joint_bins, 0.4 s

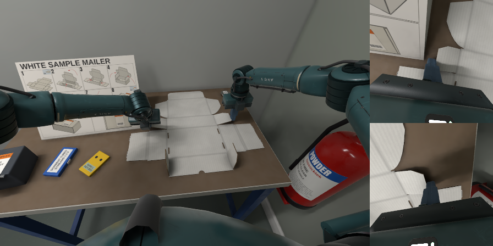R joints 89 38 -114 60 -80 69 -154, 578 -334 825, 0 -3 -100, -9 -100 3, 0. L joints 89 12 -116 74 -113 54 -109, 604 43 827, 47 -2 -88, -9 -100 -3, 0. Torso joints 375. Base. Head -11 45. Camera 110 -16 1305, 70 -14 -70, -20 -98 0

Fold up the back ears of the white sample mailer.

137 121 131 135 128 138 141 0 135 115 135 123 138 140 127 0 128 128 128 128 128 128
